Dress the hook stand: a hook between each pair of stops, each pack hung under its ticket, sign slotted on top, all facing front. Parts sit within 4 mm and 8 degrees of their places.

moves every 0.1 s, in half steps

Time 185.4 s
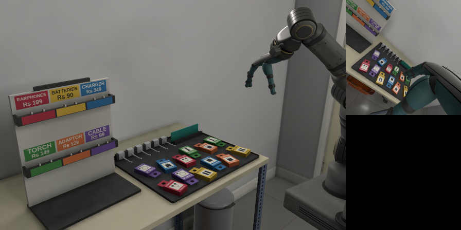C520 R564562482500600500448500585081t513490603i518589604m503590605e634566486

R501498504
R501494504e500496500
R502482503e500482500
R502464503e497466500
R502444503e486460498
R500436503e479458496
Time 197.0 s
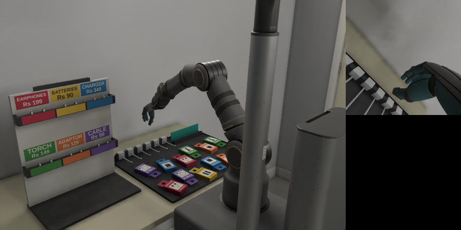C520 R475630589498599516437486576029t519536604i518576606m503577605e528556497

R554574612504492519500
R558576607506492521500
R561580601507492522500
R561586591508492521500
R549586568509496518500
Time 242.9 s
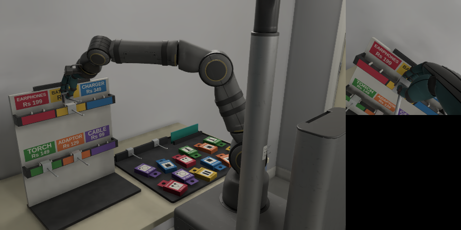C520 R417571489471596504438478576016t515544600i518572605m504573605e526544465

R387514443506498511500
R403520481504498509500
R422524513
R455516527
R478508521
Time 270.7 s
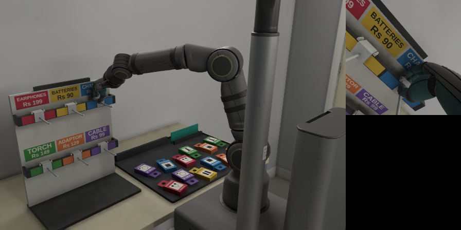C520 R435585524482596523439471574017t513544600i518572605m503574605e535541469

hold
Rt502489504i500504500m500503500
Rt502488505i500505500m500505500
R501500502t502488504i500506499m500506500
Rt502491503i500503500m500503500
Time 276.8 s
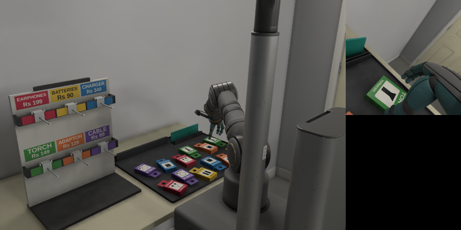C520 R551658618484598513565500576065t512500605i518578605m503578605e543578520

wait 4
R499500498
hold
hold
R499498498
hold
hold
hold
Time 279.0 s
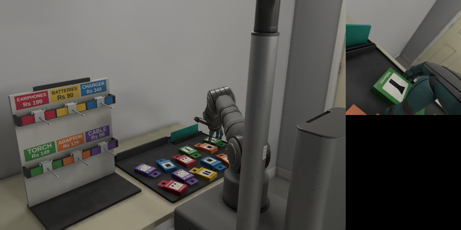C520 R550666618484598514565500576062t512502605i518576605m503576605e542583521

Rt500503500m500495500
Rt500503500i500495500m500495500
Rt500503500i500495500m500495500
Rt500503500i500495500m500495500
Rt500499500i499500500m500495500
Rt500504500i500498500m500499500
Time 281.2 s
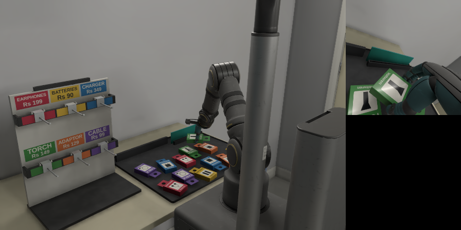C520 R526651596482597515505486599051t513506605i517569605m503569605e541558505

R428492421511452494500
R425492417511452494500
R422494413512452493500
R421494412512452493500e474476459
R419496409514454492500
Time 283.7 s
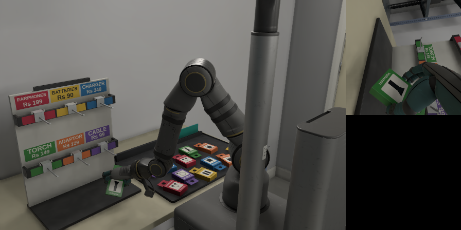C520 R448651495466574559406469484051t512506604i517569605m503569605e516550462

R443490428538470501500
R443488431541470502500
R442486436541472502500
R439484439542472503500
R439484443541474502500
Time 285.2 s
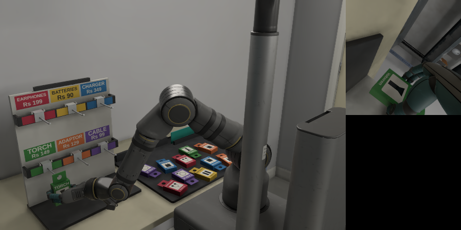C520 R411643471433521571427500431051t511506604i518569605m503569605e503564447

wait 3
R502500503
hold
hold
Rt501514499
hold
hold
R493502508498502497500
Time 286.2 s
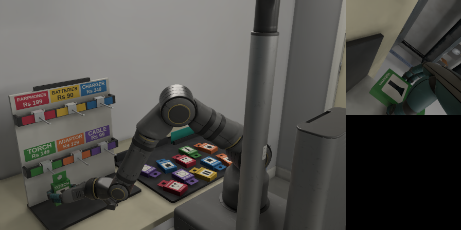C520 R411643471433521571427500431051t511506604i518569605m503569605e503564447

R485504516498504494500
R475506526
R470508533
R462506543t502514499
R457504550
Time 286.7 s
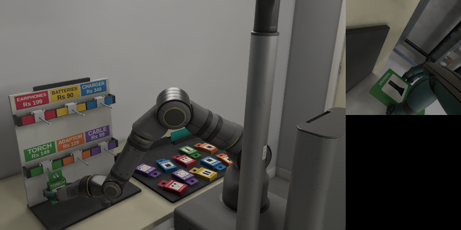C520 R405644477435523572426502433051t512506604i518569605m503569605e500566449

R456502551
R461502544
R474504532
R488506517
hold
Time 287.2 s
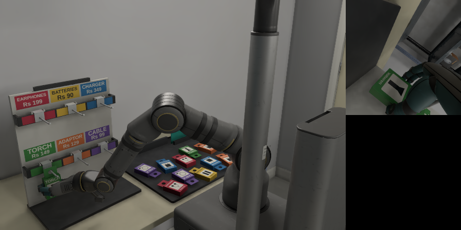C520 R399645484435523572426501433051t513506604i518569605m503569605e497571453

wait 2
Rt500507500i500495500m500498500
Rt501500500i501500500m500499500
Rt500499500i500501500m500501500
Rt500499500i500502500m500502500
Rt500499500i500502500m500503500
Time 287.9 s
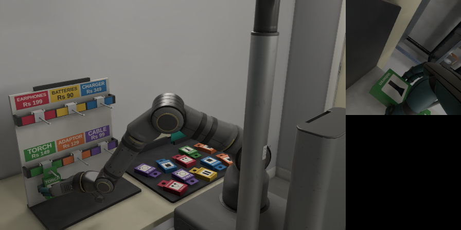C520 R399646484435523572426501433055t512503604i518571605m503571605e497571453

Rt500498500i500503500m500503500
Rt500495500i500507500m500507500
Rt500496500
Rt500499500
hold
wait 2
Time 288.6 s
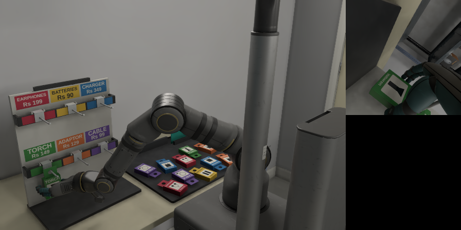C520 R399646484435523572426501433065t512500604i518578605m503578605e497571453

R520498483
R538498461
R553496445
R562496446499500498500
R571500464492498493500
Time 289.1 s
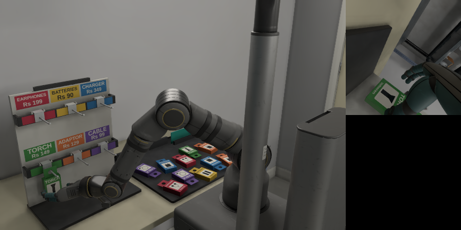C520 R408645475434524572426502432065t512500604i518578605m503578605e500567450

R582504489485494486500
R592510523478490477500
R599514551473488470500
R605518569468488467500
R611518577466488465500
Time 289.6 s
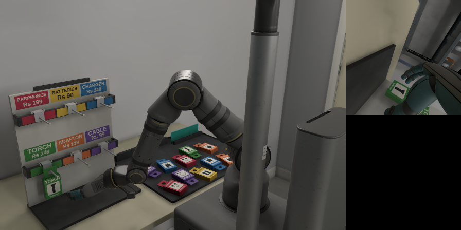C520 R427648481436546561432502427065t512500604i518578605m503578605e508556457

R616518578466490465500
R621516577469490466500
R624514575470492467500
R624512572472492466500
R626510568472492466500
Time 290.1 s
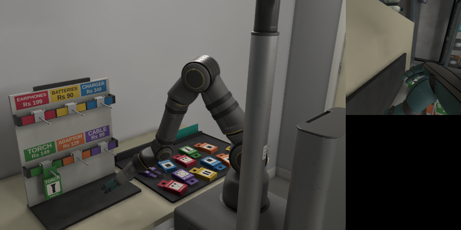C520 R451652495446571544437501422065t512500604i518578605m503578605e519548470

R628506567473492468500e542484533
R630504563473492468500e535490526
R630502563473492468500
R630498560474492465500
R630494560475492464500
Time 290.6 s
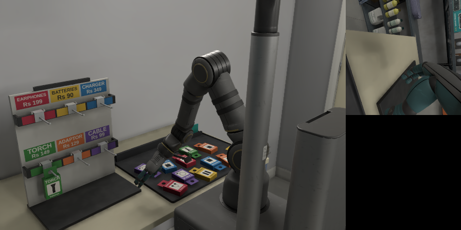C520 R478653507461588526442499418065t512500604i518578605m503578605e527546477

R632492558476492461500
R627496555476492461500
R602520543480494467500
R571542531485496476500
R539544518492498486500
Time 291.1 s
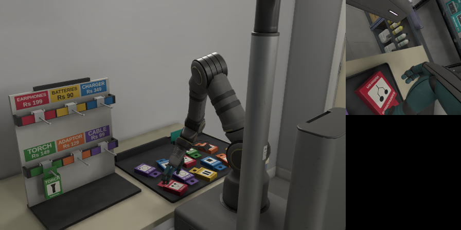C520 R500657515481597512446499416065t512500604i518578605m503578605e526549483

R517526510
hold
hold
hold
R498512504
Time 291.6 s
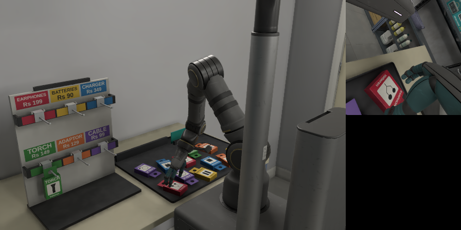C520 R501659515483598511446500416065t512500604i518578605m503578605e524551486

R498528504
R498542504500498500500
R500546503
R500532503
hold
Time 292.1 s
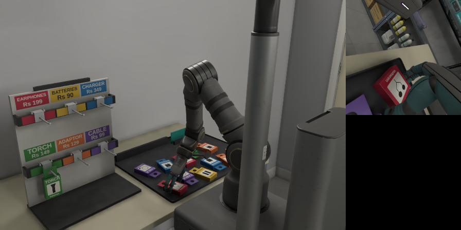C520 R501666516482598511447500415065t512500604i518578605m503578605e520556490

R500504500
hold
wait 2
Rt500504500i500497500m501497500
Rt500506500i500495500m501495500
Rt500506500i500495500
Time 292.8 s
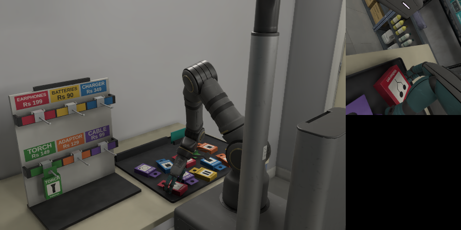C520 R501666516482598511447500415060t512503604i518575605m504576605e520556490

Rt500506500i500495500m500495500
Rt500505500i500495500m500495500
Rt500501500i500499500m500495500
Rt500504500i500498500m500499500
Rt501510500i500495500m500499500
Rt501516499i500492500m500497499
Ri500491500
R500496500t500515499i500490499m500494499
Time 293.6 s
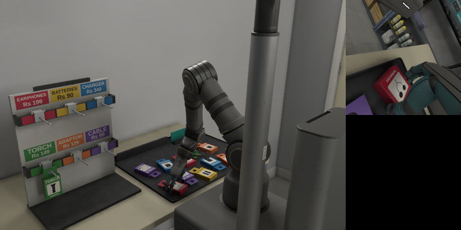C520 R501666516482598511447500415051t513508604i518572605m504572605e520556490

R500472500
R494444499502500503500
R477424490507500512500t501515499
R456420478512500526500
R435428467516498535500
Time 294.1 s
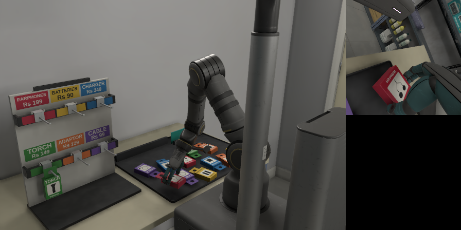C520 R498656514477596514447500415051t512508605i518571605m504571605e526549484

R421436462520498543500
R413440458521498544500
R411442455522498546500
R407440453524498545500
R404440452524498545500
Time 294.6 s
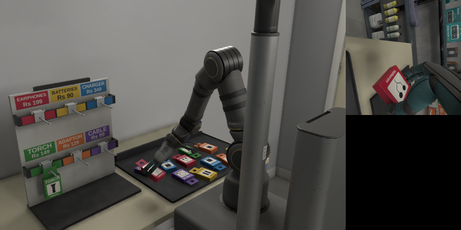C520 R479643506449582527449497414051t512508605i518571605m504571605e536542474

R399440456525500544500
R395440457527502545500
R393442458528504544500
R393444455528506544500
R398446451528508541500
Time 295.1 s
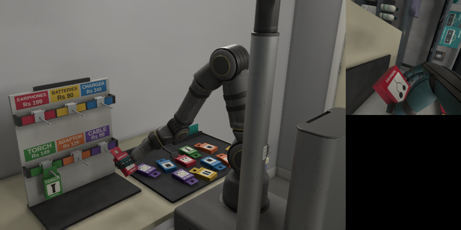C520 R457630497428556541449497414051t512508605i518571605m504571605e538540469

R403446448528510541500
R408442444528510541500
R411440439530512540500
R413438435530514540500
R417438430532516539500
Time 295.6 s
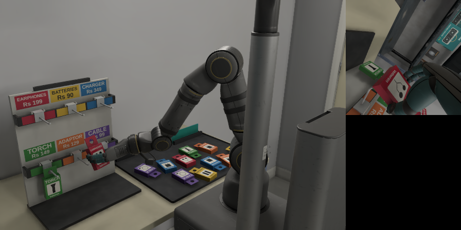C520 R437617485420524555443499418051t512508605i518571605m504571605e534541465

R420434427532518539500e458514464
R425434427532520536500
R427434427531522534500
R429438436530524533500
R428452467522520526500
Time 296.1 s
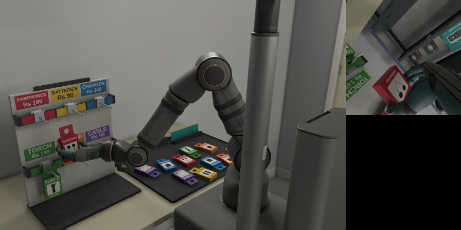C520 R421603470427490568432501427051t512508605i518571605m504571605e524545457

R430470500516514518500
R450486517
hold
hold
R500498503
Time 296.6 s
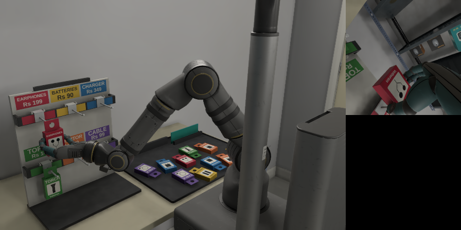C520 R412599470433479571427500431051t512508605i518571605m504571605e517549456

hold
hold
R494498512499502498500
R487500522498502497500
R477502532
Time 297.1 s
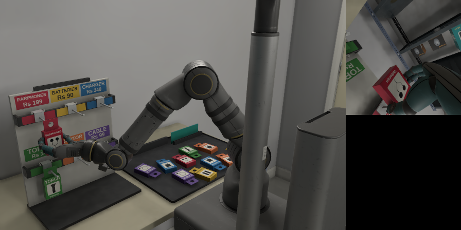C520 R410599472433481572427501432051t512508605i518571605m504571605e517549456

R470506537
R462504546
R457504550
R456502551
R461502544
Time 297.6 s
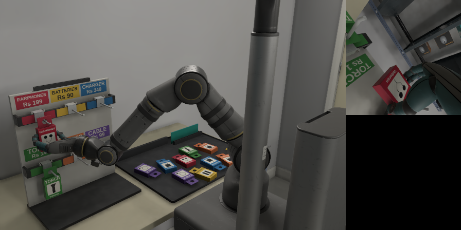C520 R402600481433481572427501432051t512508605i518571605m504571605e512553458

R474504532
R488506517
R498504507
hold
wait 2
Rt501508500i499495500m500498500
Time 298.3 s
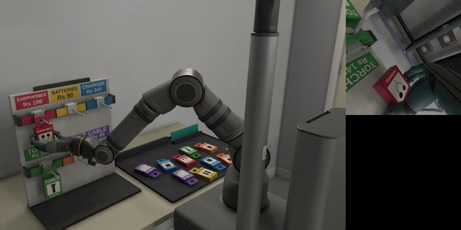C520 R399601484433481572427501432051t512508605i518571605m504571605e509555460

Rt501500500i500499500m500499500
Rt500499500i500501500m500501500
Rt500499500i500502500m500502500
Rt500499500i500503500m500503500
Rt500498500i500503500m500503500
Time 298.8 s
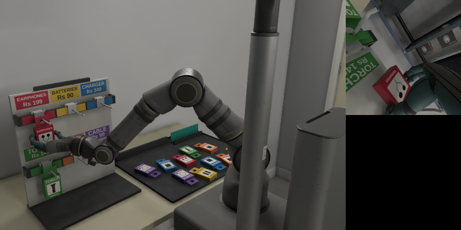C520 R399601484433481572427501432056t513505605i518574605m504574605e509555460

Rt500495500i500505500m500505500
hold
hold
hold
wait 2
R521498482
